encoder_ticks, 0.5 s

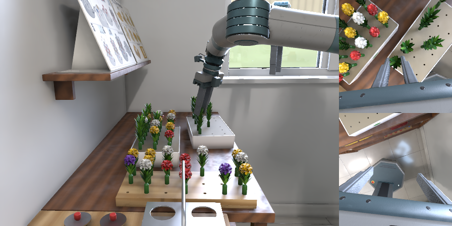R joints 107 28 -82 128 -68 93 -78, 412 -78 302, 0 0 -100, 0 -100 0, 128. L joints 101 47 -107 111 81 -68 52, 640 235 154, 28 -7 -96, -24 -97 0, 30. Torso joints 657. Base. Camera 201 1231 401, 49 -84 -23, -86 -50 -1
3270,2368,1113,3507,1269,3105,1156,128,3202,2580,830,3308,2968,1269,2641,30,657,0,0,2048

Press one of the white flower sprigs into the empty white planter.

3270,2368,1112,3507,1268,3105,1157,128,3220,2582,841,3307,2995,1247,2630,41,657,0,0,2048
